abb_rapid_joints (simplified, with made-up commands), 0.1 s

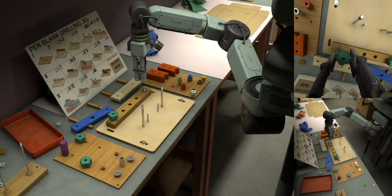R joints 60 106 -72 94 -72 106 -154, 712 -83 976, 0 0 -100, -24 97 0, 34. Torso joints 583. Base. Camera 58 920 1668, 44 -70 -56, -86 -52 -3
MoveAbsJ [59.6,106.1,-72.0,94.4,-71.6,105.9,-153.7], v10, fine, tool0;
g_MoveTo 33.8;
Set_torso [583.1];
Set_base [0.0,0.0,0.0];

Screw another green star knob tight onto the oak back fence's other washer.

MoveAbsJ [61.2,103.2,-73.8,95.4,-74.8,104.5,-162.6], v300, fine, tool0;
g_MoveTo 0.0;
